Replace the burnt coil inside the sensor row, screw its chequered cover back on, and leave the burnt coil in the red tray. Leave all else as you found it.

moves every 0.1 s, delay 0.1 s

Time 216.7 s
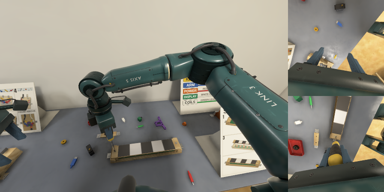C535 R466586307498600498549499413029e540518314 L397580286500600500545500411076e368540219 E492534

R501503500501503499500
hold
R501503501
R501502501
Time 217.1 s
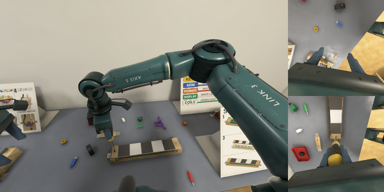C535 R466586307498600499538500408029e540517314 L397580286500600500545500411076e368540219 E492534

R501499501
R501496501500497499500
R501495501500477499500
R500497500500456499500
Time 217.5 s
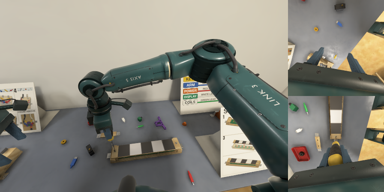C535 R466585307498600498543499410029e540517314 L397580286500600500545500411076e368540219 E492534

R500500500500446500500
R500500500500444500500
R501500500500444500500
R500500499500443500500
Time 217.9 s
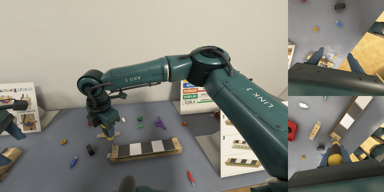C535 R466585307500600498590499457029e540521315 L397580286500600500545500411076e368540219 E492534

R500500500500443500500
R500500500500443500500
R500500500500443500500
R500500500500443500500
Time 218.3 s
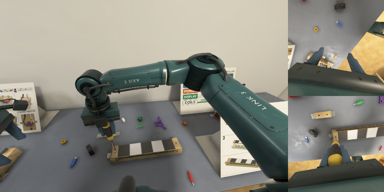C535 R466585307502600498588499548029e539526316 L397580286500600500545500411076e368540219 E492534

R500500500500443500500
R500500500500444500500
R500500500500444500500
R500500500500443500500
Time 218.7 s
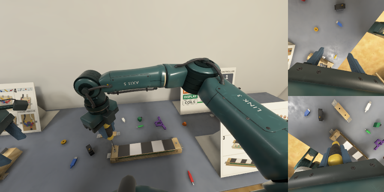C535 R466584307503600500524499597029e539529317 L397580286500600500545500411076e368540219 E492534

R500500500500443500500
R500499501500443500500
R500500500500443500500
R500500500500443500500
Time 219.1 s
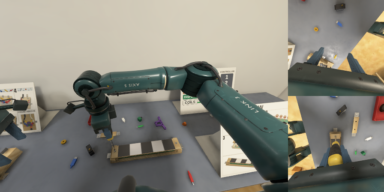C535 R466584307502600502444499583029e539531317 L397580286500600500545500411076e368540219 E492534

R500500500500444499500
R500500500500444499500
R499500500500443500500
R500500500500446500500
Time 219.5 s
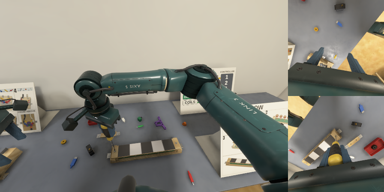C535 R466585307500600503401500515029e540533318 L397580286500600500545500411076e368540219 E492534

R500500500500459500500
R500500500500474500500
R499503500500488500500
R500506500
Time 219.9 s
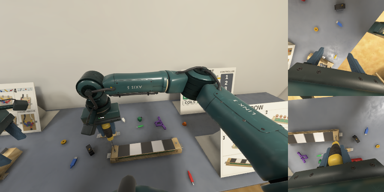C535 R466585307499600502407500463029e541535318 L397580286500600500545500411076e368540219 E492534

R500505500500505500500
R500503500500515500500
R500503500500532500500
R500503500500548500500
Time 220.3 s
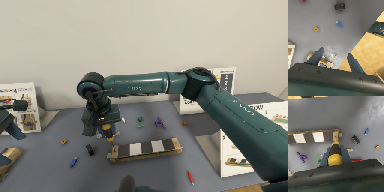C535 R466586307499600502404499471029e540535318 L397580286500600500545500411076e368540219 E492534

R501503500500556500500
R501503500500558500500e499494499
R501503501500558500500
R500503501500558500500
